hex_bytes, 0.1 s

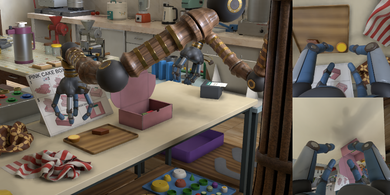R 192 568 2198, -40 88 -24, -52 -43 -73, 65, tips 0 -42 179, 42 0 179, 0 43 179, -42 0 179. L -313 615 1738, 0 100 0, 0 0 -100, 75, tips 0 47 178, 47 0 178, 0 -47 178, -47 0 179. Base. Camera 734, 0 29 96, 100 0 0

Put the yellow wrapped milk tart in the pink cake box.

800800800800800800AA18008008008008008008008008008008008007FF7FE8CD800800800A3C8007CC8017CB800801800835801834800801800800800
